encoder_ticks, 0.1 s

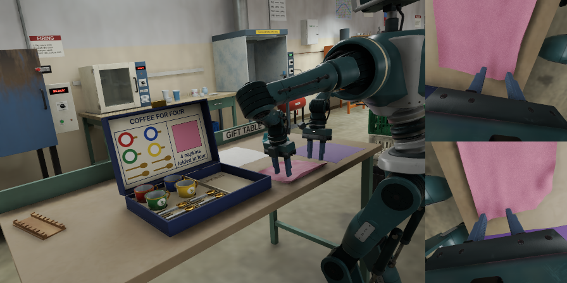R joints 85 15 -115 115 -110 60 17, 299 14 37, 0 15 -99, 100 -2 -1, 42. L joints 70 69 -102 129 -112 64 -27, 301 234 37, -2 -14 -99, -100 1 1, 42. Torso joints 421. Base. Camera -376 1125 449, 75 -62 -24, -66 -75 -10
3009,2215,735,3358,802,2733,2245,42,2842,2834,885,3516,778,2779,1738,42,421,0,0,2048

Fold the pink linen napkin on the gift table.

3007,2215,734,3352,803,2730,2239,42,2840,2829,886,3508,779,2777,1736,42,421,0,0,2048
